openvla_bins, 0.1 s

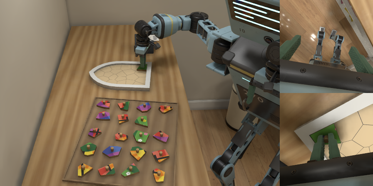R 17 -155 1670, 0 80 60, -32 57 -76, 11. L 399 49 975, 1 80 60, -66 -45 60, 110. Base. Camera 915, -1 -80 -60

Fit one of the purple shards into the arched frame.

128 128 128 128 128 128 57 128 128 128 128 128 128 255 128 128 128
